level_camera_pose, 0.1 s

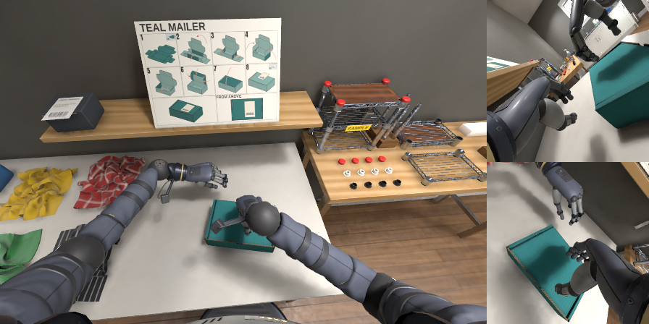R 3 609 258, -1 100 -8, -24 8 97, 68, tips 15 7 125, 21 88 126, 4 90 125, -13 89 122, -27 90 109. L -92 636 411, 53 83 14, -85 53 3, 28, tips 15 -26 124, 24 -68 125, 7 -68 126, -10 -40 66, -21 -39 60. Base. Head 0 50. Camera 736, 0 77 64, 100 0 0
R501652314499600492476508597068t500500500i500500500m500500500r500500500l500500500 L477659353553583514415553503028t500500500i500500500m500500500r500500500l500500500 B500500500 E500500

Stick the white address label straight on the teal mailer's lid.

R505650316499600493476506597058t500502499i500491500m500490500r500495500l500494500 L467653354558577526421561496028r500499499l501500499 E499499
